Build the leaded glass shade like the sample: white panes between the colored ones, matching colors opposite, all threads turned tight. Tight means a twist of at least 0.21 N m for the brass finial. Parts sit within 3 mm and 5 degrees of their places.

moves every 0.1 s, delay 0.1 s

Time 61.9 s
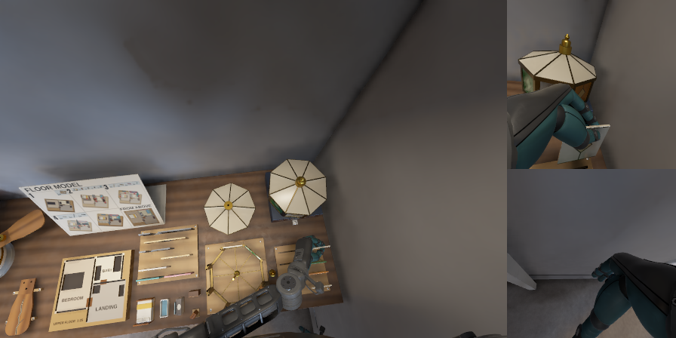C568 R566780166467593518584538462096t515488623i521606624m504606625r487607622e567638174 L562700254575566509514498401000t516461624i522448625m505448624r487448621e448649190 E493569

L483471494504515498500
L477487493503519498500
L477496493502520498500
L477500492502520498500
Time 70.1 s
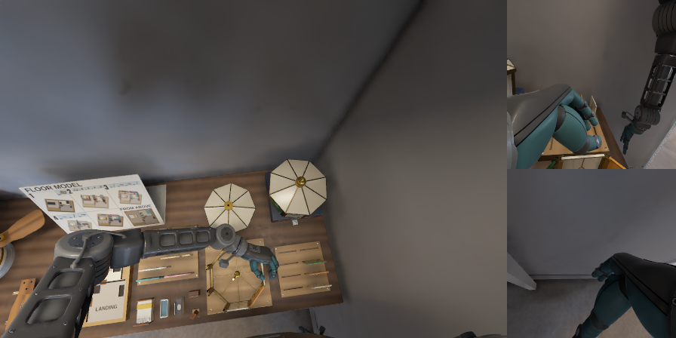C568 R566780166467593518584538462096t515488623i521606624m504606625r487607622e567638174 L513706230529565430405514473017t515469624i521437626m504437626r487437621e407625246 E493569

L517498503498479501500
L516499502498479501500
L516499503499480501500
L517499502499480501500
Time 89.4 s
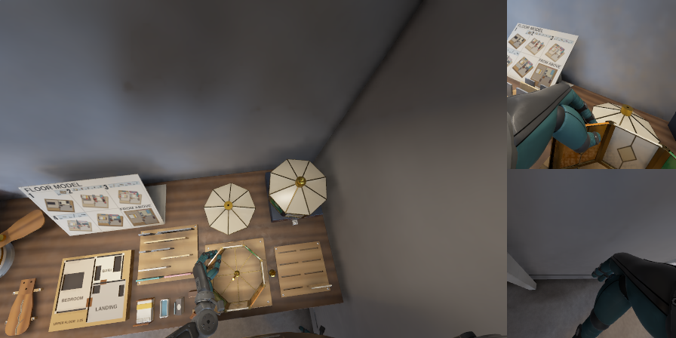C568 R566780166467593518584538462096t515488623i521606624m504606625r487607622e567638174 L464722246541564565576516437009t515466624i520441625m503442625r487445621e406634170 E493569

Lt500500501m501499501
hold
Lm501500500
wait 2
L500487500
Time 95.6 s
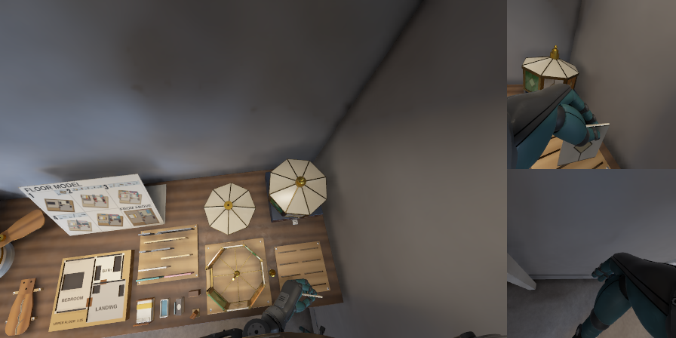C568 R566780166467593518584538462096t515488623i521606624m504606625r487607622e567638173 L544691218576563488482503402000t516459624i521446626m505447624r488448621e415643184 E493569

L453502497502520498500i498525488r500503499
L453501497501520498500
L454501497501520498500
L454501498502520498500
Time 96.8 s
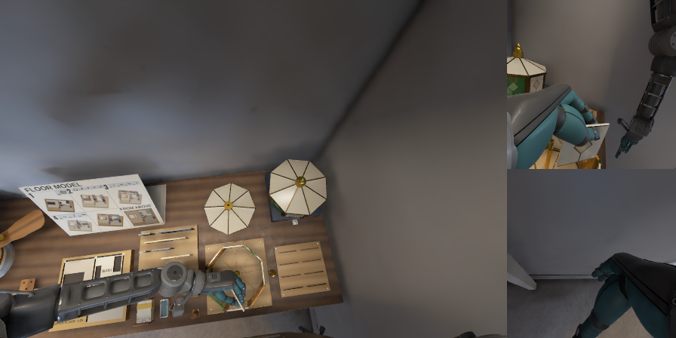C568 R566780166467593518584538462096t515488623i521606624m504606625r487607622e567638174 L487692214548562438415514449000t516459624i521446626m505447624r487448621e375611217 E493569

L456501514501520498500e497488515
L456501516502520498500
L458502515502519499500
L467506512501515499500
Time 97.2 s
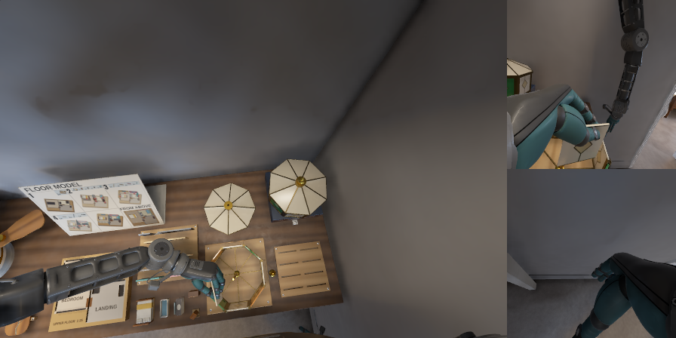C568 R566780166467593518584538462096t515488623i521606624m504606625r487607622e567638173 L467692219530563428405518475000t516459624i521446626m505447624r487448621e373605221 E493569

L479510508500511499500
L490509504
hold
hold
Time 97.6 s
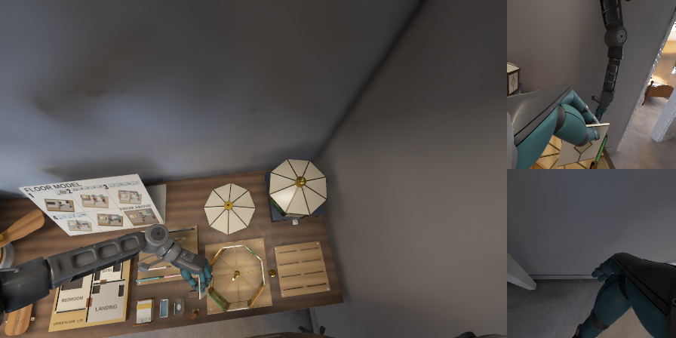C568 R566780166467593518584538462096t515488623i521606624m504606625r487607622e567638173 L457695222519563425402519491000t516459624i521446626m505447624r487448621e375606225 E493569

hold
L502503500500500503500
L503507500500500506500
L503508500500500506500
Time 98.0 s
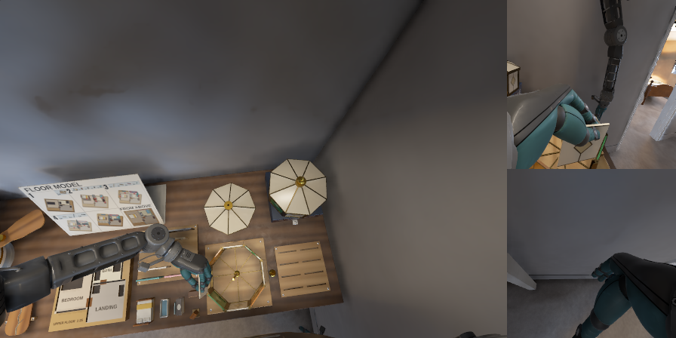C568 R566780166467593518584538462096t515488623i521606624m504606625r487607622e567638173 L457696222518563425402518491000t516459624i521446626m505447624r487448621e375606225 E493569

L502508500500500504500
L501508500
L501507500
L500504500t503464480i498526487m499508496r501504498
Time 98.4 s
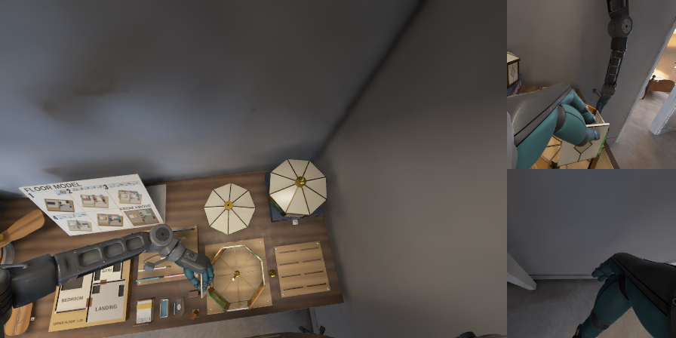C568 R566780166467593518584538462096t515488623i521606624m504606625r487607622e567638173 L458699222514564425401512491000t516459624i521446626m505447624r487448621e376607227 E493569

L500501500
hold
hold
L500511500e506505504
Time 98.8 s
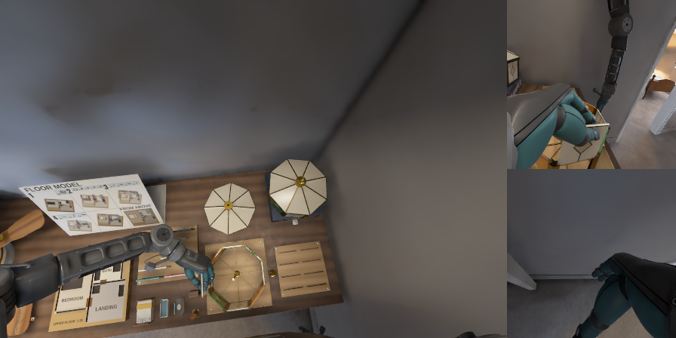C568 R566780166467593518584538462096t515488623i521606624m504606625r487607622e567638173 L458700222514564425401512491000t516459624i521446626m504447624r488448621e377608227 E493569

L500523500e512513506
L500531501499499500500e516519506
L500533500
L499532500
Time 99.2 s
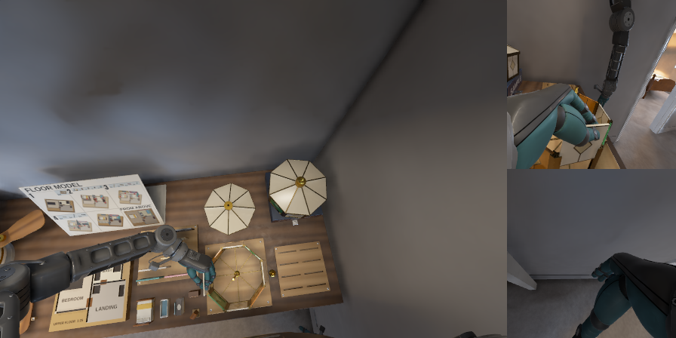C568 R566780167467593518584538462096t515488623i521606624m504606625r487607622e567638174 L458708222515564424401512490000t516459624i521446626m503447624r488449621e381613229 E493569

L500530500500500500500
L500523500
L500515500t502471487i498520491m501506498r500502499
L500507500500500500500t501490496i500507497m500502499r500501500
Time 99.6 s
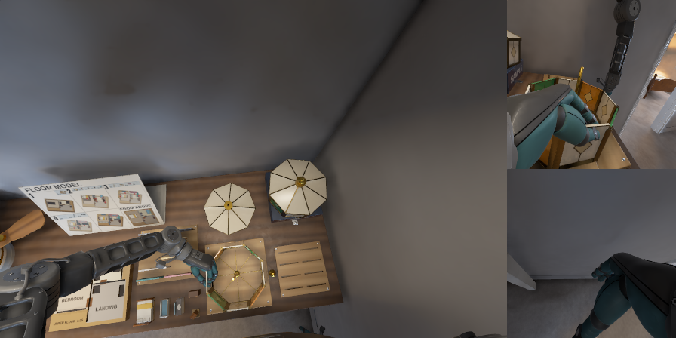C568 R566780166467593518584538462096t515488623i521606624m504606625r487607622e567638174 L458720222515563424401512490000t516459624i521446626m503447624r488448621e388621229 E493569

Lt500501500i499499500m500499500r500499500
Lt499503500i499497500m500497500r500497500
Lt499504500i500495500m500495500r500495500
Lt499509499i500488500m500489500r500491500
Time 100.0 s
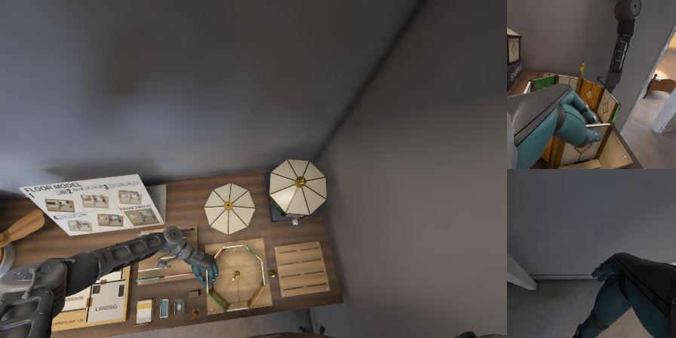C568 R566780166467593518584538462096t515488623i521606624m504606625r487607622e567638174 L458722222515563424401512490002t516462625i521444626m503446625r488447621e389622229 E493569

Li499492499m500493500r500491500
Lt500505499i499497499r500494500
Lt500501500
hold
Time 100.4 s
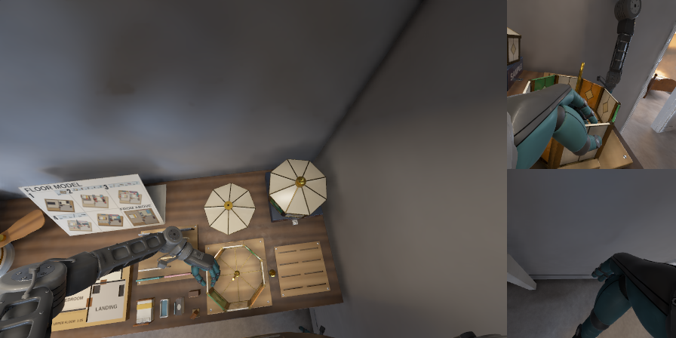C568 R566780166467593518584538462096t515488623i521606624m504606625r487607622e567638174 L458722222515563424401512490018t515470624i521436625m504437625r488438621e389622229 E493569

hold
hold
L500491500
L500481500e488486502
L499472501
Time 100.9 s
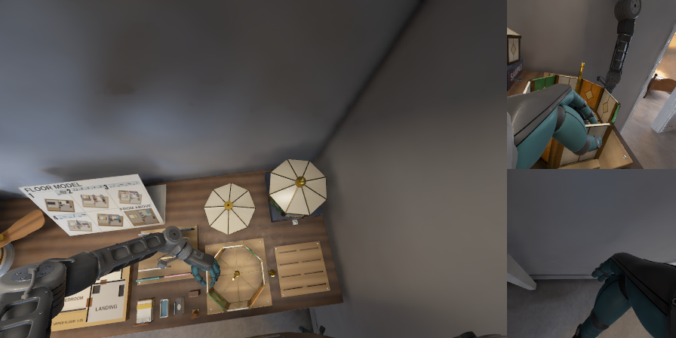C568 R566780166467593518584538462096t515488623i521606624m504606625r487607622e567638174 L458721222515563424401512490017t515469624i521437625m504437625r488437621e388621229 E493569

L500469501
L500472500
L500478499
L500488500
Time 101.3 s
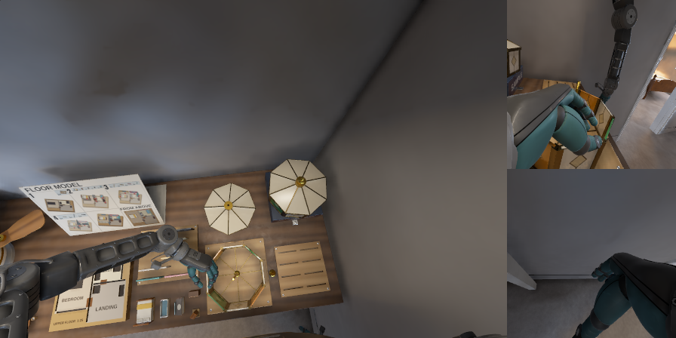C568 R566780166467593518584538462096t515488623i521606624m504606625r487607622e567638174 L458709222515563424401512490017t515469624i521437625m504437625r488437621e381613228 E493569

hold
L501500500
hold
hold
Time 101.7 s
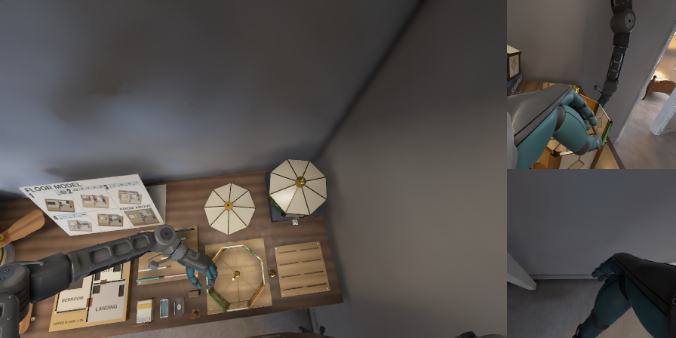C568 R566780166467593518584538462096t515488623i521606624m504606625r487607622e567638174 L458706222515563424401512490017t515469624i521437625m504437625r488437621e380612228 E493569

Lt500504501i500494502m501504498r500501500
Lt499517503i498480503m501515486r501511493
Lt499532501i496468501m502520468r502520475
Lt500535499i495465497m502513460r502522456
Lt501528496i496476495m501506468r502511455
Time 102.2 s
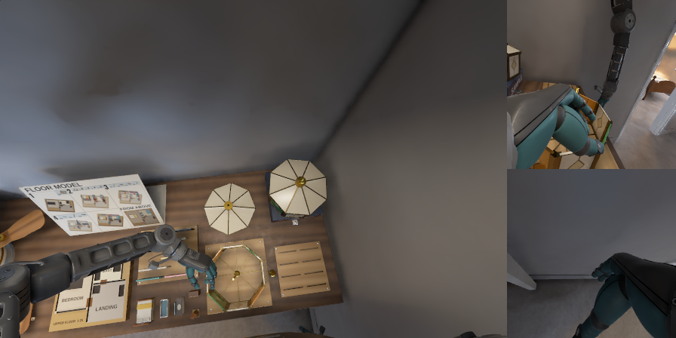C568 R566780166467593518584538462096t515488623i521606624m504606625r487607622e567638174 L458706222515563424401512490034t514485627i519418628m505452610r488449612e380612228 E493569

hold
Lm500501494r500500490
Lm500499496r500499496
Lm500499496
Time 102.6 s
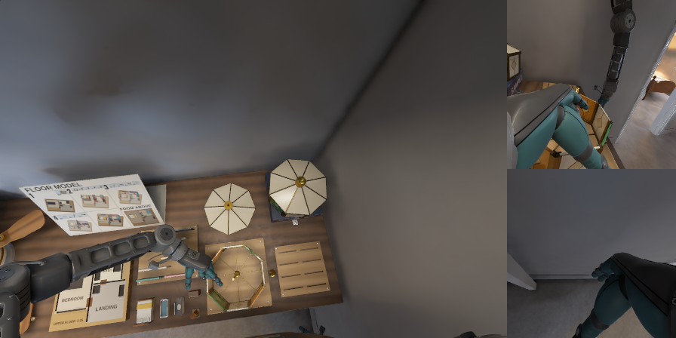C568 R566780166467593518584538462096t515488623i521606624m504606625r487607622e567638174 L458706222515563424401512490071t515512623i515394623m506457577r490461568e380612228 E493569

Lr500499498
Lm500500499
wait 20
L501501506500495500500t500496501i500506502
L503502513500490501500t500488502i500518502
L504503520499485501500
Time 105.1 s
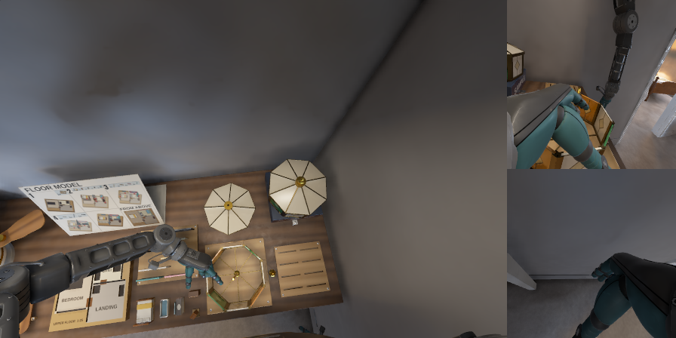C568 R566780166467593518584538462096t515488623i521606624m504606625r487607622e567638174 L458707224518563425402512486068t515510624i515397625m506457574r490460566e380612228 E493569

L506503524499482501500t500487500i500512500e498501494
L506504525499480501500t500490500i500510500e497500493
L506504524499480501500t500490500i500504500
L507504524499480501500t500495500i500504500e497505484
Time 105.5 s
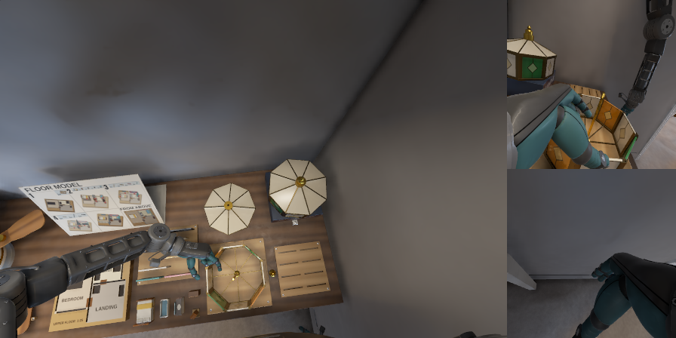C568 R566780166467593518584538462096t515488623i521606624m504606625r487607622e567638174 L461708234536562430408510462043t515495625i515416626m506457574r490460566e379612225 E493569

L507503524499480502500t500497500i500503500e498508479
L507503524499479502500t500497500e499509476
L506503524500479502500e501510476
L507504524500480501500t500497500e503511477
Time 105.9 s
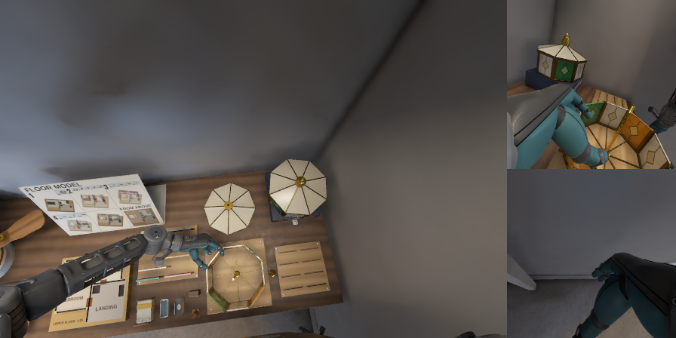C568 R566780166467593518584538462096t515488623i521606624m504606625r487607622e567638173 L464709244553562442423507437037t515490625i515420626m506457574r490460566e378615218 E493569

L506504524500480501500t500499500i500502500e504511478
L505504524499480501500t500492499i501509499m500500498r500500498e505512477
L503503524499480501500t500498500i500503500m501500500r500501500e506512476
L501503524499480501500i500497500e507511476
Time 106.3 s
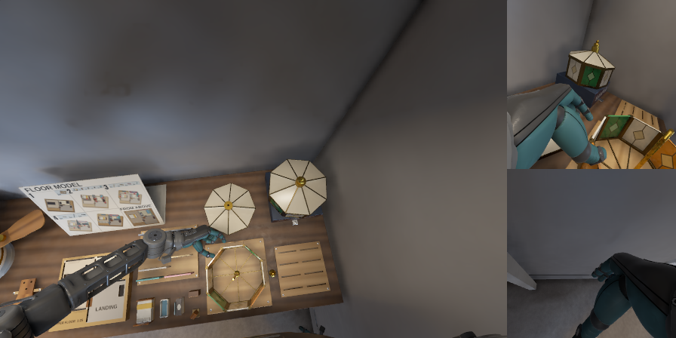C568 R566780166467593518584538462096t515488623i521606624m504606625r487607622e567638174 L467711255566563458443505418029t515485624i516425625m506457573r490460565e380619209 E493569

L499503524499480502500m500500501r500500501e508511476
L497504524499479502500e510511476
L495504524500479501500e511511478
L494503524500480501500e511510482
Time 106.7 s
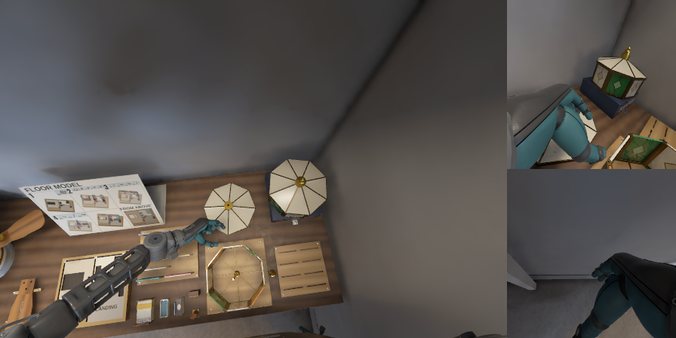C568 R566780166467593518584538462096t515488623i521606624m504606625r487607622e567638174 L466712265574563477469502405033t515486625i515420626m506457574r490460566e383624199 E493569

L494503524499480502500e511511484
L495503524499480502500
L495503524500480501500
L494503525500480501500
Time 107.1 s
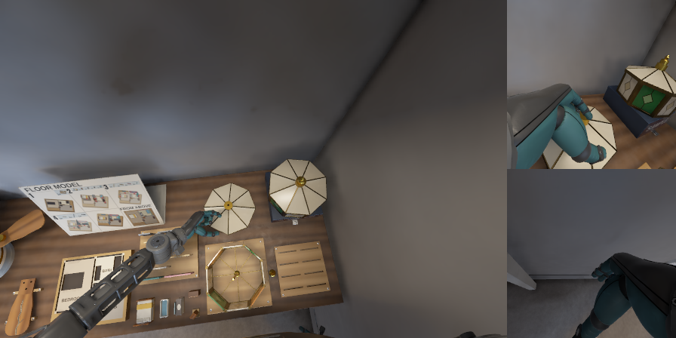C568 R566780166467593518584538462096t515488623i521606624m504606625r487607622e567638173 L464713276576565498496501400033t515486625i515420626m506457574r490460566e388628193 E493569

L494504524499480502500
L494504524499480502500
L495503523499480501500
L496503520499483501500
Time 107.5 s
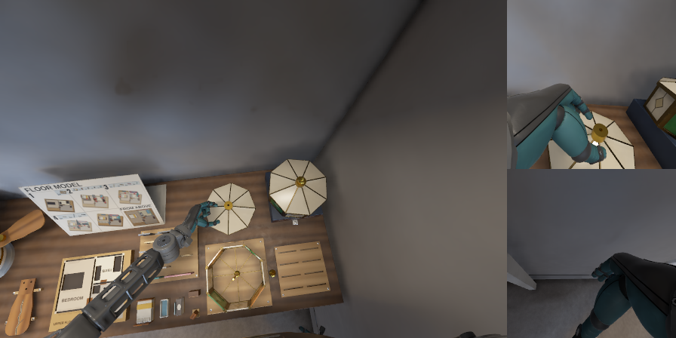C568 R566780166467593518584538462096t515488623i521606624m504606625r487607622e567638173 L461715286573566518524500403033t515486625i515420626m506457574r490460566e394632190 E493569

L497502514500488501500
L498501508500494501500
hold
hold
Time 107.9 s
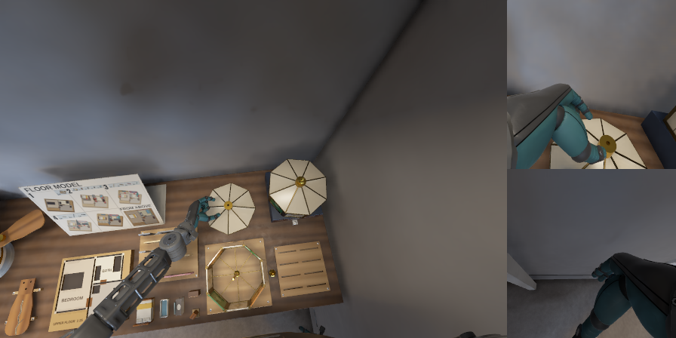C568 R566780166467593518584538462096t515488623i521606624m504606625r487607622e567638173 L460716292569567528538499408033t515486625i515420626m506457574r490460566e399636189 E493569

hold
L510509504
L518519509501500500500
L525526511
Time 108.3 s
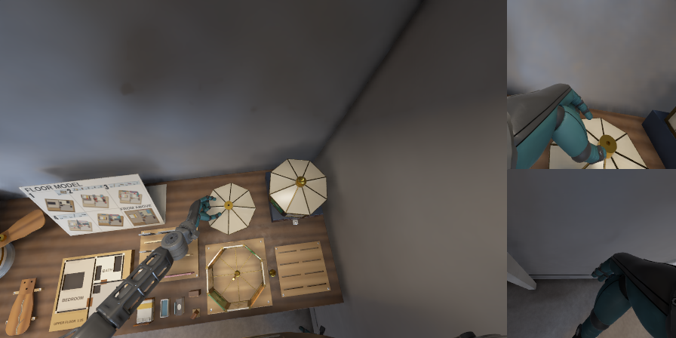C568 R565780166467593518584538462096t515488623i521606624m504606625r487607622e567638173 L462718293569567528538500407033t515486625i515420626m506457574r490460566e400637189 E493569

L522528509
L516525507
L511521505
L506512502
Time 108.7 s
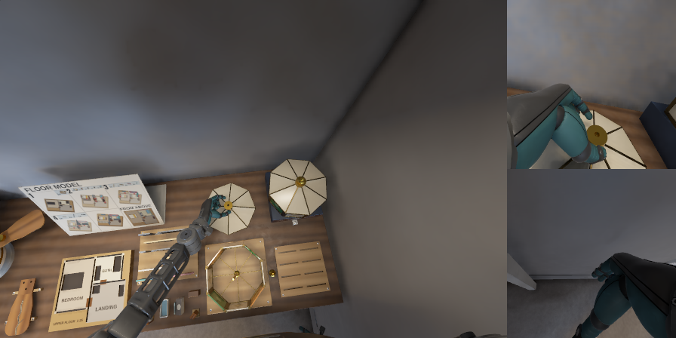C568 R566780166467593518584538462096t515488623i521606624m504606625r487607622e567638173 L470728297569567528538500407033t515486625i515420626m506457574r490460566e417645192 E493569

L502505501
hold
hold
L500500499
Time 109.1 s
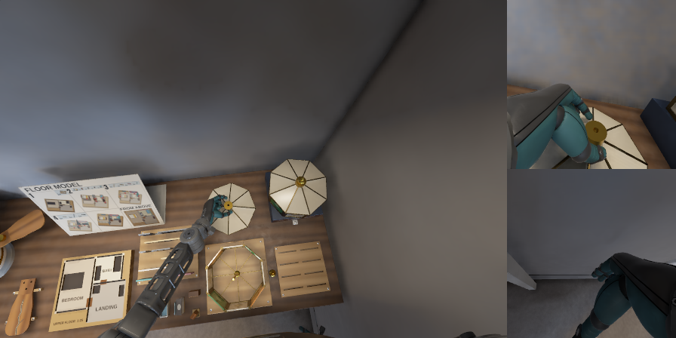C568 R566780166467593518584538462096t515488623i521606624m504606625r487607622e567638173 L471731297569567528538500407033t515486625i515420626m506457574r490460566e422646192 E493569

L499501498
L499501498t500494500i500505500
hold
Lt500494500i500505500
